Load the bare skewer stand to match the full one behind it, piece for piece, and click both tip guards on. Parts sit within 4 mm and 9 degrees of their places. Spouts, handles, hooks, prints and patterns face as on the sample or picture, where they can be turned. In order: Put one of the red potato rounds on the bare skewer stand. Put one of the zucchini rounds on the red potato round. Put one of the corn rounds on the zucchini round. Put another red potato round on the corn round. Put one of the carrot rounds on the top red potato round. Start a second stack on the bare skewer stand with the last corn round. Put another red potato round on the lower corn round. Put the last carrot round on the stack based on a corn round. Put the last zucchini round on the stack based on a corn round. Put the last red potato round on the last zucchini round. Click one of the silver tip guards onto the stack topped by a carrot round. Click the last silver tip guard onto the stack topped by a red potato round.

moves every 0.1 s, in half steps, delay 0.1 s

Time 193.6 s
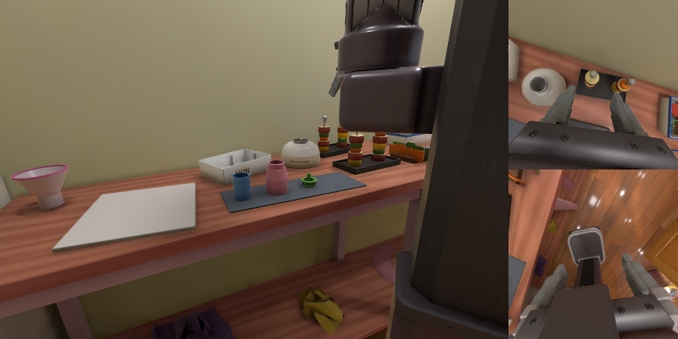C519 R656511389500600500588500452094e644400347 L578510490473584547587500549060e575412418

L497498497
hold
hold
hold
hold
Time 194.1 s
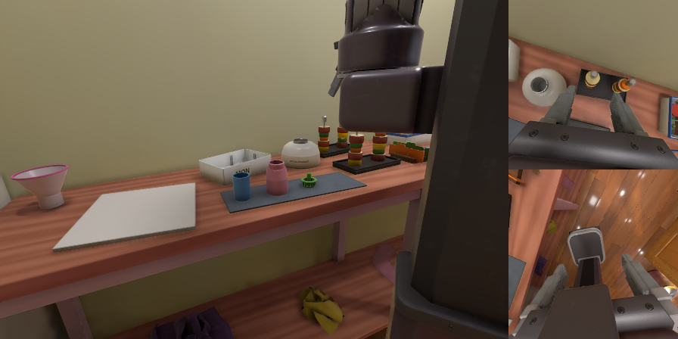C519 R656511389500600499588500452094e644400347 L578511490473584547587500549060e575411418

hold
hold
hold
hold
hold
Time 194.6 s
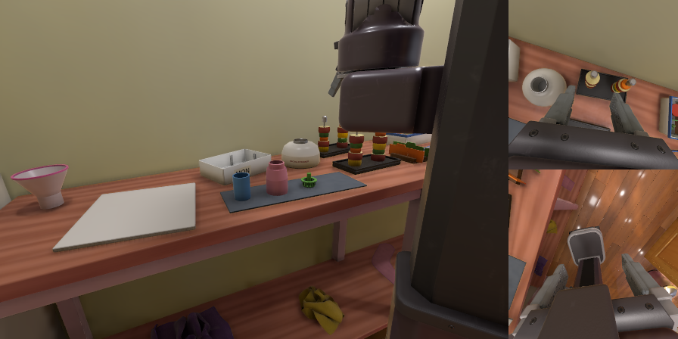C519 R656511389500600499588500452094e644400347 L578511490473584547587500549060e575411418

done
